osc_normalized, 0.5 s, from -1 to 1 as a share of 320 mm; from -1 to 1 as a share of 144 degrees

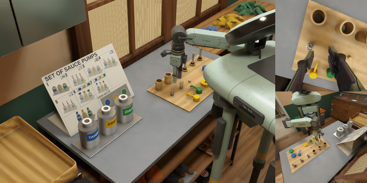R 610 -13 103, 0 0 -100, 60 -80 0, 37. Base. Camera -486 831 1042, 70 -39 -60, -50 -86 -3

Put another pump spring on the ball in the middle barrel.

[0.013, -0.109, -0.036, 0.000, 0.000, 0.000, 0.39, 0.000, 0.000, 0.000]
